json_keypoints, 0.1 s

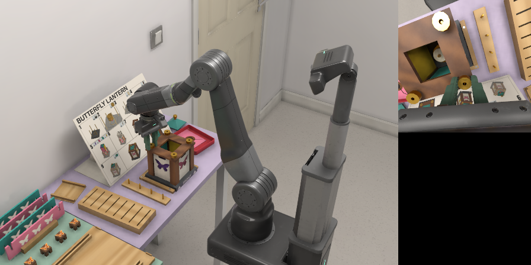R 526 -63 162, 0 0 -100, 25 97 0, 24. Base. Camera -444 1200 1378, 42 -69 -59, -85 -52 1
{"arm": {"points": [526.4, -62.8, 282.4, 520.7, -83.8, 162.4, 531.7, -41.5, 162.4]}, "base": [0.0, 0.0, 0.000]}

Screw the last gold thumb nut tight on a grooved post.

{"arm": {"points": [526.6, -63.1, 282.7, 522.7, -72.6, 162.7, 530.0, -53.5, 162.7]}, "base": [-0.1, -0.1, 0.000]}
